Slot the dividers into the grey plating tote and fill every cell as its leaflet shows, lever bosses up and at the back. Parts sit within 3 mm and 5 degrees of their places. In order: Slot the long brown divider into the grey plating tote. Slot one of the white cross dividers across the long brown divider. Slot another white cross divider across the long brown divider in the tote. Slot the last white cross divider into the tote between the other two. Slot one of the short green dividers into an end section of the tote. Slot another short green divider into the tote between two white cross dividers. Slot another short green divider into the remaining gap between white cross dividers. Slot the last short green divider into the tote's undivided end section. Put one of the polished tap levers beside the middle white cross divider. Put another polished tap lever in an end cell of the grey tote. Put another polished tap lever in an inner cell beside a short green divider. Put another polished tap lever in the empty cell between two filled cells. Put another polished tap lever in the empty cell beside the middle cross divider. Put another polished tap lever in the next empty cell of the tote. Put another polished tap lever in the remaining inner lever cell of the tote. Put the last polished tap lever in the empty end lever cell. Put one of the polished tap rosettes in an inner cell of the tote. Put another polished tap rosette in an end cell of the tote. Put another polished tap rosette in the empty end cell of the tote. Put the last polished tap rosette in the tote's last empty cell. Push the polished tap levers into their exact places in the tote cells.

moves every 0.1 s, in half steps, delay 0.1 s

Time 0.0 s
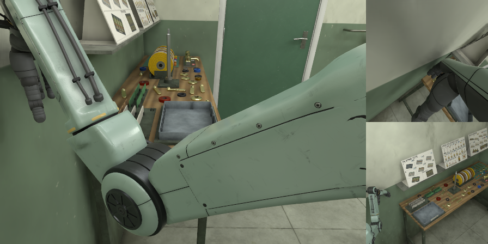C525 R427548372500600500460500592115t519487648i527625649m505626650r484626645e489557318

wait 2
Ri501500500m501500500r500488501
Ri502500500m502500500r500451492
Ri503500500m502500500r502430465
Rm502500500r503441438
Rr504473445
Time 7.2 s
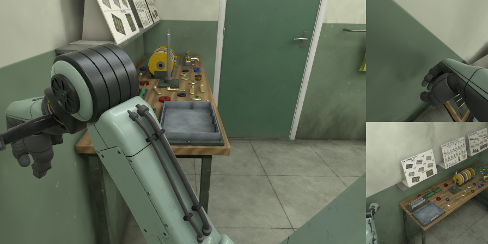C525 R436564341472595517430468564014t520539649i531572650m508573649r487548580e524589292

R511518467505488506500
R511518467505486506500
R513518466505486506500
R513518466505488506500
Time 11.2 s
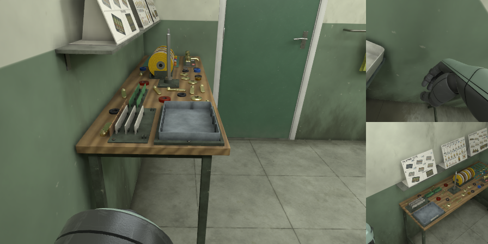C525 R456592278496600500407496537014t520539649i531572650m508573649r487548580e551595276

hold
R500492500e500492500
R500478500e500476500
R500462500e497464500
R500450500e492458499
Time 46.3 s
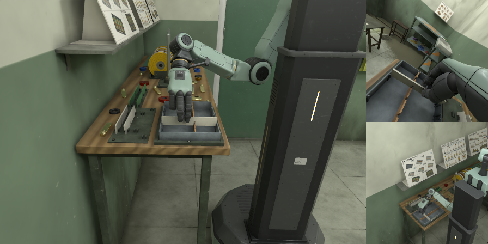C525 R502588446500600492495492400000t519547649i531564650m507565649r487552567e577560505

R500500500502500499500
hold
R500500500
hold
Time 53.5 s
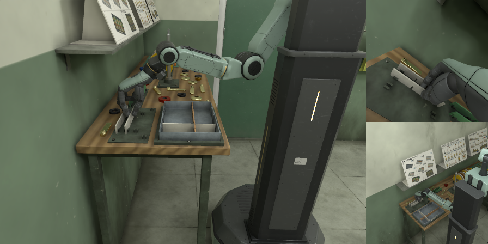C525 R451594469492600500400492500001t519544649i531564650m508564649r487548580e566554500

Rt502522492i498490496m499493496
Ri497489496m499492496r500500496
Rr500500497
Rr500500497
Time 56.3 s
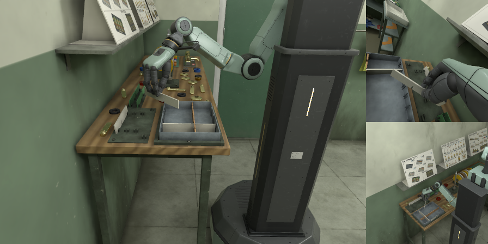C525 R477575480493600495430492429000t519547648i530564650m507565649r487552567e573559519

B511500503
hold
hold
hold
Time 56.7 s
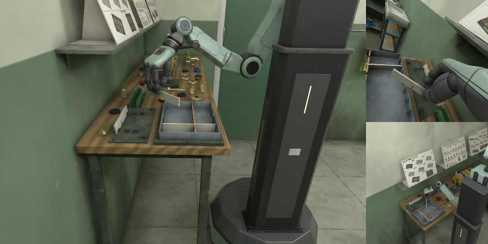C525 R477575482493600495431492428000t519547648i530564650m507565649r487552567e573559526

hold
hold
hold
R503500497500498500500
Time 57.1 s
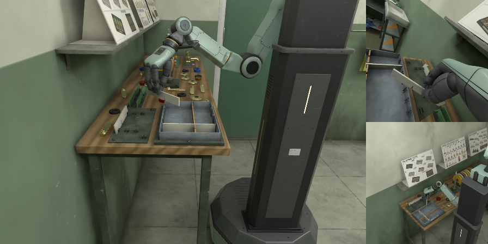C525 R477575483493600495431492429000t519547648i530564650m507565649r487552567e573559526

R510502499500490500500
R521506503500482500500
R533510501500472500500
R543512498501462502500
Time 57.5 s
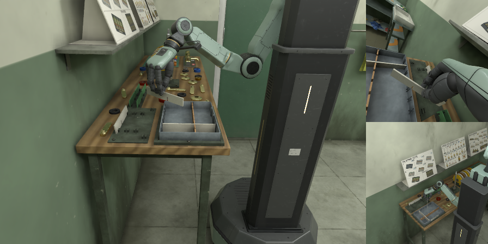C525 R480576483494600494438492422000t519547648i530564650m507565649r487552567e574560526

R551514499501452502500
R558516501500446500500
R558516501502448499500t503519493i498488495
R551514499502452499500
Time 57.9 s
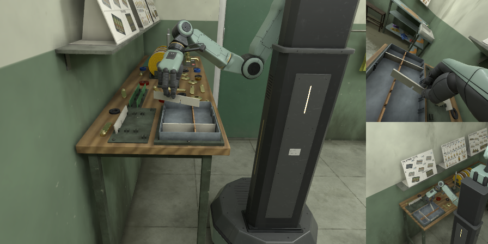C525 R492579482494600493470492405000t519547648i530564650m507565649r487552567e576561528

R541512499500460497500
R531510500500470497500
R521506500502480499500
R513502500500488500500
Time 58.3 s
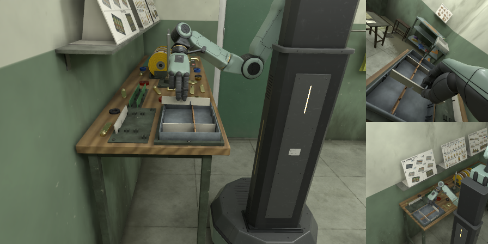C525 R500582482497600493497493400000t519546649i531563650m508565649r487552567e576561528

R506502500
R503502500
R500500500500500497500
hold
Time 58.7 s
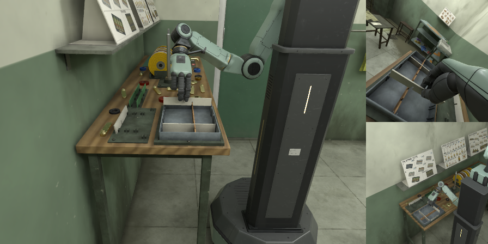C525 R502582482497600492501492400000t519546649i531563650m508565649r487552567e576561528

hold
R503500503497508503500
R503502503495514504500
R504504502497510503500
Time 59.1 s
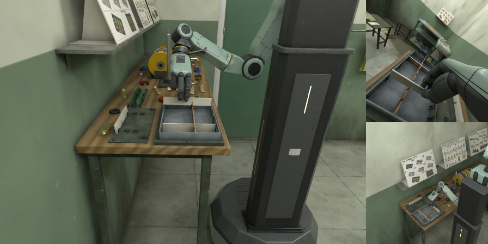C525 R502582482496600491497491400000t519546649i531563650m508565649r487552567e577561529

R503508500500504503500
R500510500498500504500
R500508500500500506500
R506506500
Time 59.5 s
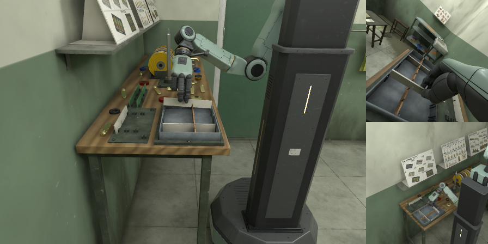C525 R502584482493599490494490401000t519546649i531563650m508565649r487552567e580563529

R510506499
R506508500499500496500
R498508501499500493500
R494510500501500492500
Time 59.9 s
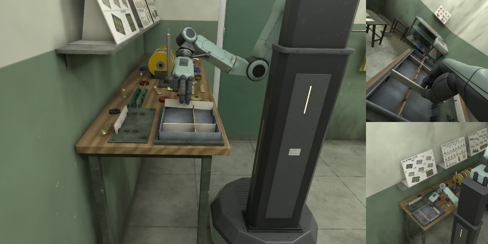C525 R503585482494599490494490401000t519546649i531563650m508565649r487552567e582564530

R496508498500500494500
R500504500500500497500
hold
R500500500
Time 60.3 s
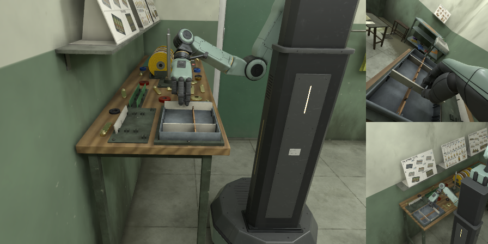C525 R502587482498600490493490401000t519546649i531563650m508565649r487552567e580563529

hold
hold
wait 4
R500502500
R500508500
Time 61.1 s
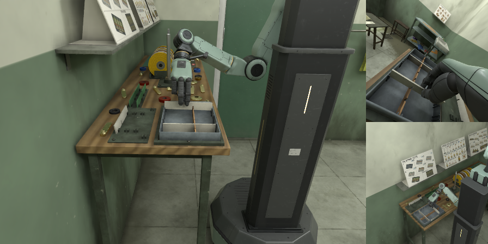C525 R502587482498600490493490401000t519546649i531563650m508565649r487552567e580563529

R502512499500500497500
R502512499
R500510500
R500510500
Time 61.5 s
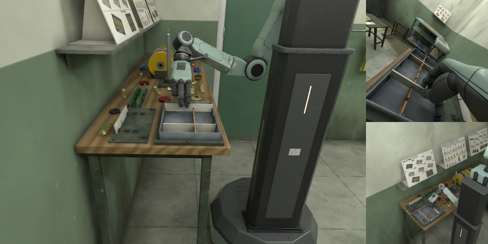C525 R503589482499600490493490401000t519546649i531563650m508565649r487552567e580563529

R500510500
R500512500
R500512500
R500510500
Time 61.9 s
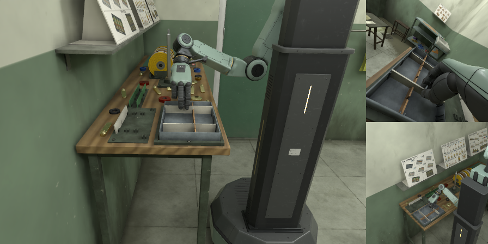C525 R502591482499600490493490401000t519546649i531563650m508565649r487552567e581563529

R500510500
R501510502
hold
hold
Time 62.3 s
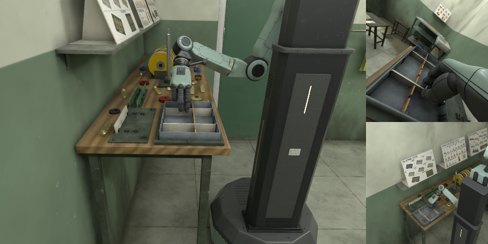C525 R503594482499600490493490401000t519546649i531563650m508565649r487552567e582563530

Rt503518494m500493497
Rt502508497i498495498m500497498
Rt500499500i500501500m499500500
Rm500501500
Rm500501500
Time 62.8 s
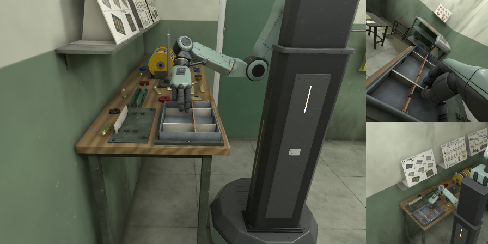C525 R503594482499600490493490401000t519545649i531564650m508565649r487552567e582563530

Rt500500499i500501500m500501500
Rt500499500i500502500m500502500
Rt500494500i500508500m500506500r500499502
Ri500508500m500506500r500498506
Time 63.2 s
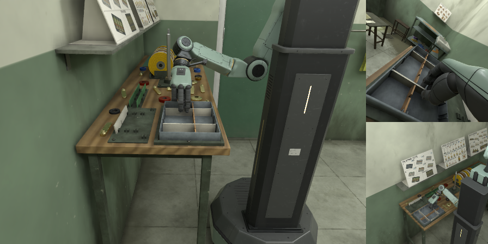C525 R503594482499600490493490401003t519544648i531565650m507567650r487552567e582563530

Rt500497500m500504500
Ri499502500r500499506
Rr500499506
Rm501500500r500499506
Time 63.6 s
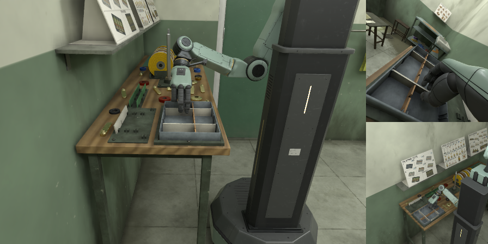C525 R503594482499600490493490401015t519539649i531573650m508573649r487550573e582563530

R500498500r500499504
hold
R499484498
R493466498500502500500
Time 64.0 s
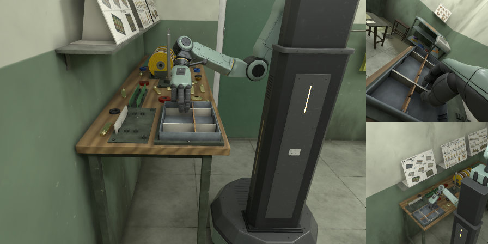C525 R503594482499600490493490401014t519539649i530573650m508573649r487549579e582563530

R471464493497516500500
R442474486493534501500
R410488479491552502500
R389500473490568501500
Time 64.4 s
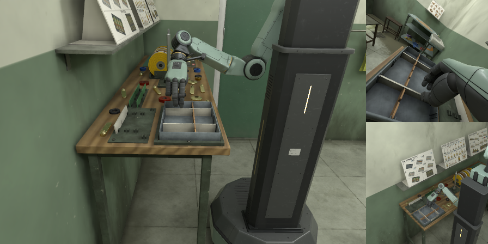C525 R496587480497599488481488403014t519539649i530573650m509573649r487549579e578562529

R385504471491574502500
R393504472496574501500
R406504475498570501500
R417502479501566502500
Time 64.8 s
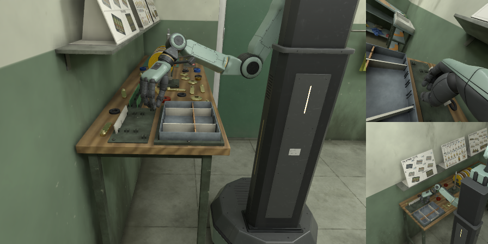C525 R471588475492599486434485426014t519539649i530573650m509573649r487549579e573559525

R426502481504564499500
R432502481505562496500
R435502482506560498500
R445502484507552496500
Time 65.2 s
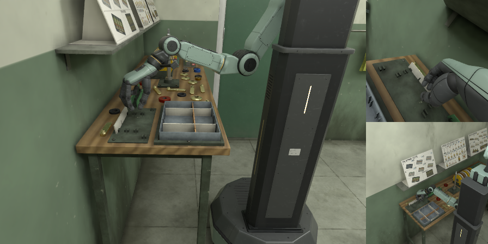C525 R454588471491599492407489465014t519539649i530573650m509573649r487549579e566554517

R457500486507542496500
R472500492504530499500
R483500496503518500500
hold
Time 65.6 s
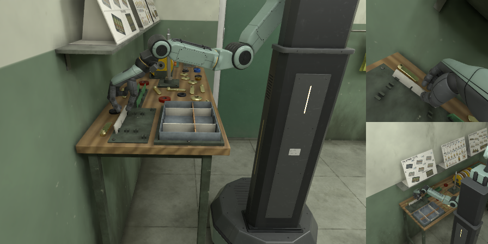C525 R444589468493600499400493496014t519539649i530573650m509573649r487549579e557546508

hold
hold
hold
R500512500
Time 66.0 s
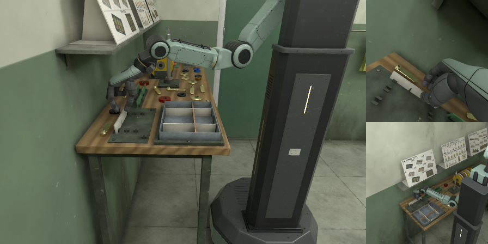C525 R443589468493600500400493500014t519539649i530573650m509573649r487549579e556544507

R498522501
R497522503
R500518503
R501512502
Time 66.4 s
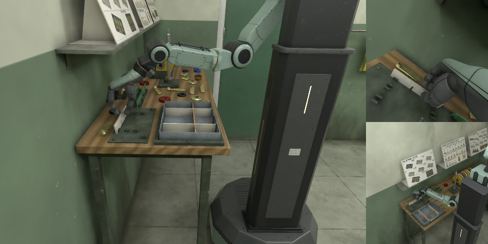C525 R443593469493600500400493499014t519539649i530573650m509573649r487549579e556545508

R500508500
hold
hold
hold
Rt501503500i500496500m500497500
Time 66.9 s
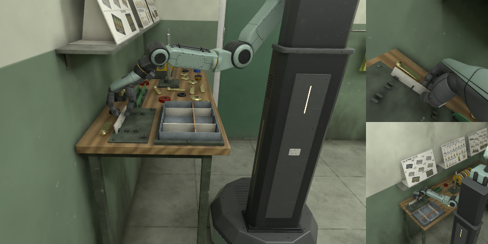C525 R443594469493600500400493499014t519539649i530573650m509573649r487549579e556545508

Rt501505500i500495500m500496500
Ri500494500m500496500
Rt500504500i500494500m500495500
Rt500504500i500494500m500495500
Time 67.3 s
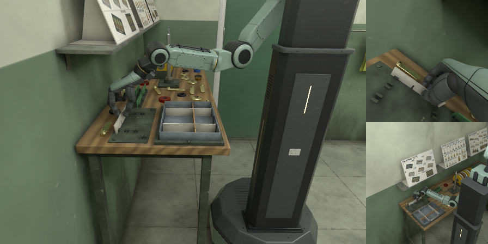C525 R443594469493600500400493499005t520544649i531568650m509569650r487549579e556545508

Rt500504500i500495499m500495500
Rt500501499i500498499m499500500
Rt501509497i499495498m499498498r500500499
Rt502517494i498492497m499495497r500500496
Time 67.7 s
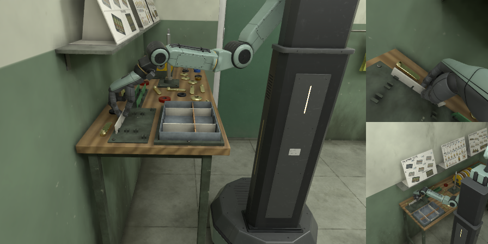C525 R443594469493600500400493499001t520544649i531565650m508565650r487549579e556545508

Rt502521492i497490496m499492496
Rr500500496
Ri498489496m500492496r500500497
Rt502519493r500500497
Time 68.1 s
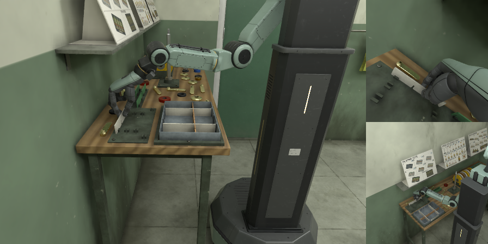C525 R443594469493600500400493499000t519547648i530564650m507565649r487549575e556545508

Rr500501497
hold
R500488500r500501497
R500468500
